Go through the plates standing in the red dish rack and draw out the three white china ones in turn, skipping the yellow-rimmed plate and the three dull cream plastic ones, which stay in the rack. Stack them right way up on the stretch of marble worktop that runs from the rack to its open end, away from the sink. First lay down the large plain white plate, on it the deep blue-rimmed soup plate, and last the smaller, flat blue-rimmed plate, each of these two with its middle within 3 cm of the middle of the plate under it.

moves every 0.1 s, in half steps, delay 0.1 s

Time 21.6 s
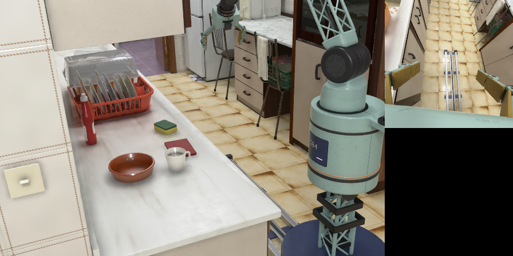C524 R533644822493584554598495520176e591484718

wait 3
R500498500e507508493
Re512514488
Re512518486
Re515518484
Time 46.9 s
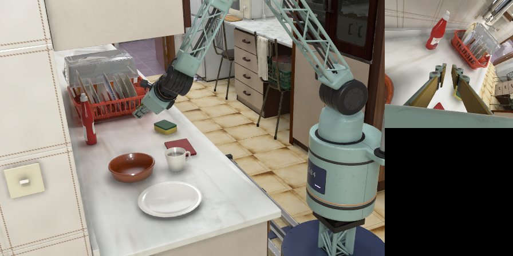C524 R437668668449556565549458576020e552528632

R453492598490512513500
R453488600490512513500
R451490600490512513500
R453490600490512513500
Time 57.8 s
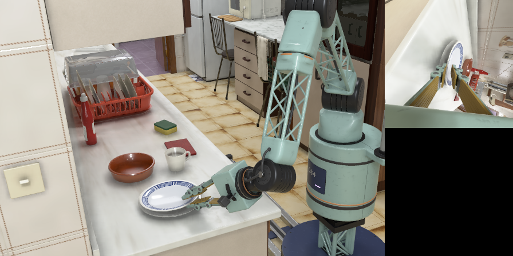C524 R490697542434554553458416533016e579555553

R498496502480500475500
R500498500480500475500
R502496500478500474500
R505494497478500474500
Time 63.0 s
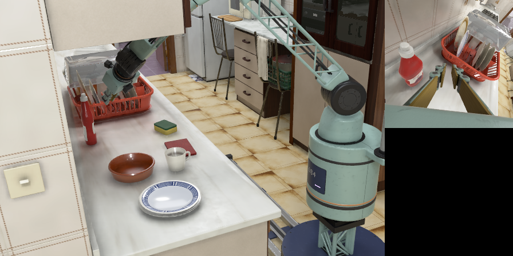C524 R399665705457565563571481568020e532540655

R445494599500516516500
R445496599500516514500
R446496593498514514500
R454498578500510512500
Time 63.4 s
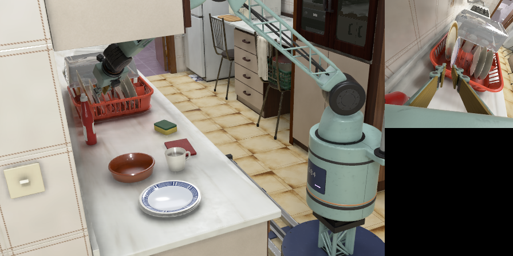C524 R388664726460563567581489558020e523548664

R466498562
R478500539503500505500
R489500523
R495502507
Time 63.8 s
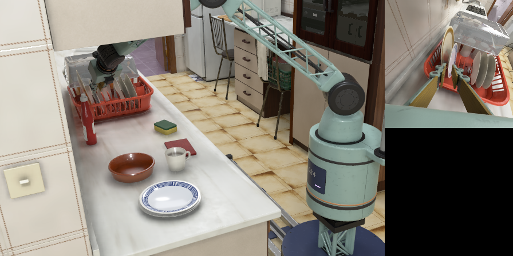C524 R381663737461562568583493555020e518555671

hold
hold
hold
R492508511
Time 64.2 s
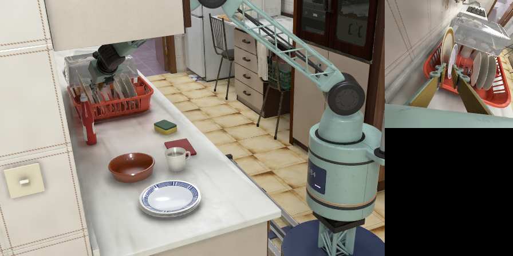C524 R381664738460561568583493555020e518555671

R487518522
R484526528
R484522528
R484520526
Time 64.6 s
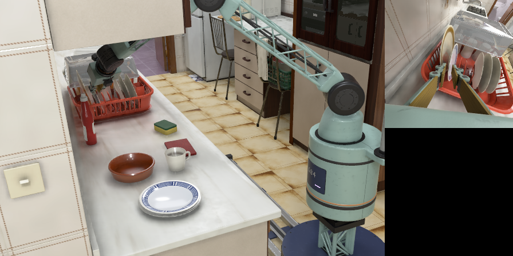C524 R378667742460562568583493555020e515558674

R486522524
R489514517
R494508511
R497504506
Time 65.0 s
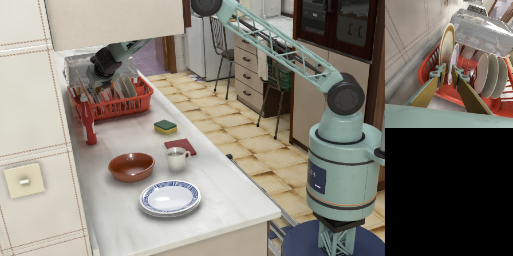C524 R375671747460562568583493555020e512563676

hold
R500500500
R500500500500500502480
hold
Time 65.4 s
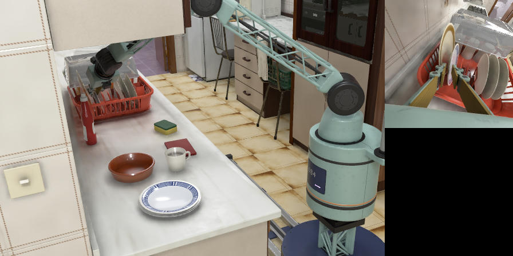C524 R375672747460561568583493555020e512563677

R500500500
hold
hold
hold
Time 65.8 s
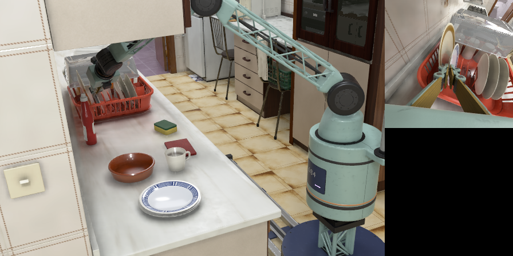C524 R375672747460561568583493555002e512563677

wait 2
R500484490506498501500
R499464480512498504500
R497444469517496507500
R497434463519496507500
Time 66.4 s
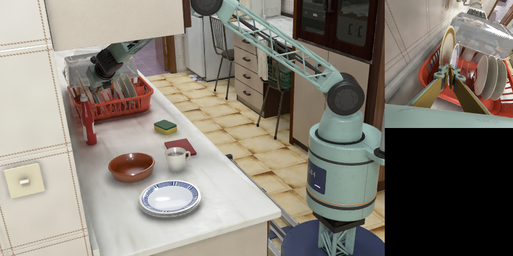C524 R375668745458558570583493556002e513562675

R501424454523496508500
R508424445527496510500
R525442431525496510500
R542468421521496507500
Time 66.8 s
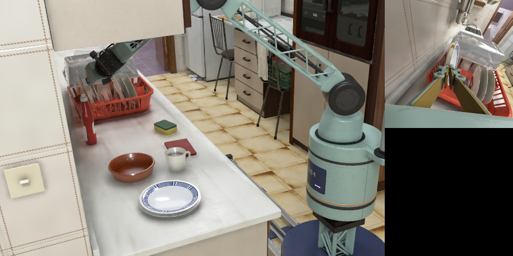C524 R376653736451544576581489558002e517555667

R555490415518498505500
R561504414512500500500
R564510411511500496500
R562510410511498492500
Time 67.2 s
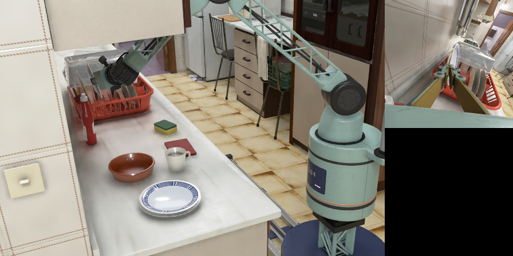C524 R387650718446531578578485560002e523548656

R558514410512494488500
R556514409513492484500
R554512407513492482500
R555514405513492480500
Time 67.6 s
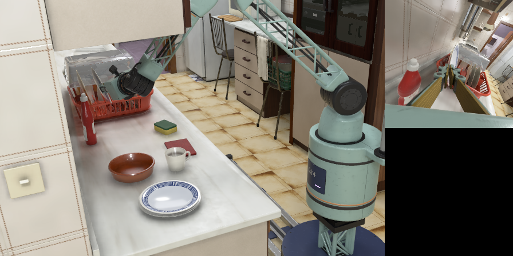C524 R399652698443528577573474563002e529544644

R555514405513490482500
R554514407513490482500
R554516407511490481500
R554516407511490479500
